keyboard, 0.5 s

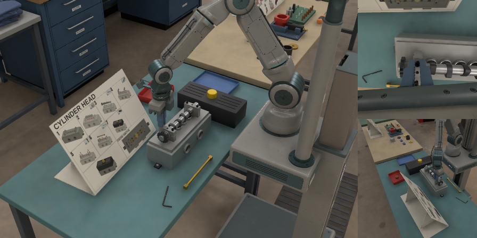R -65 985 1241, 0 100 0, 41 0 91, 9. Camera 1144, 0 61 79, 100 0 0

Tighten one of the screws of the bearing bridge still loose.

> d1 f1 s1 e64 x9
